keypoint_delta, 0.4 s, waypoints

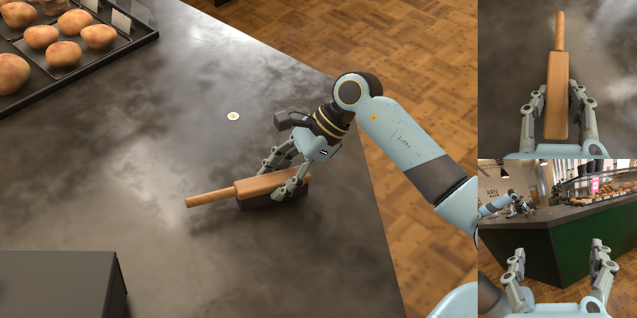R 611 751 1289, -91 7 -41, -40 13 91, 104. L 51 794 697, -59 78 -19, -31 0 95, 35. Camera 826, -1 72 69, 100 1 0

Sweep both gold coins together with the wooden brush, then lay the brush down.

R500500501500500499499500499 L472501583514501458494501525
